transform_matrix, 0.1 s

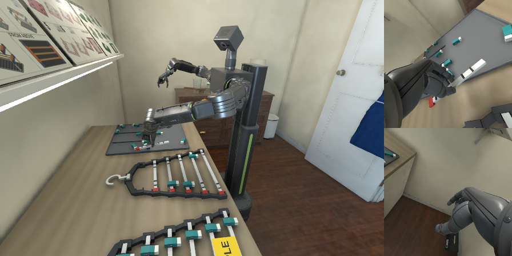R 441 -402 223, 0 0 -100, 96 -26 0, 36, tips 13 6 105, 12 72 106, 5 36 62, -8 34 56, -18 33 50. L 533 249 66, 0 0 -100, -28 96 0, 9, tips 12 -28 105, 21 -49 106, 5 -49 106, -8 -34 53, -18 -33 48. Base. Camera 500 1042 523, -19 -89 -42, -98 20 4
right matrix: 0.263 0.965 0.002 0.441 0.965 -0.263 0.003 -0.402 0.003 0.001 -1.000 0.223; gripper: 0.036; thumb: 0.013 0.006 0.105; index: 0.012 0.072 0.106; middle: 0.005 0.036 0.062; ring: -0.008 0.034 0.056; little: -0.018 0.033 0.050
left matrix: -0.961 -0.277 -0.002 0.533 -0.277 0.961 -0.003 0.249 0.003 -0.003 -1.000 0.066; gripper: 0.009; thumb: 0.012 -0.028 0.105; index: 0.021 -0.049 0.106; middle: 0.005 -0.049 0.106; ring: -0.008 -0.034 0.053; little: -0.018 -0.033 0.048
base: 0.000 0.000 0.000

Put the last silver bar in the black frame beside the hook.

right matrix: 0.263 0.965 0.001 0.441 0.965 -0.263 0.002 -0.403 0.002 0.000 -1.000 0.223; little: -0.018 0.033 0.049
left matrix: -0.818 -0.575 0.006 0.545 -0.575 0.818 0.000 0.296 -0.005 -0.003 -1.000 0.067; gripper: 0.000; thumb: 0.013 -0.034 0.104; index: 0.020 -0.047 0.105; middle: 0.005 -0.047 0.105
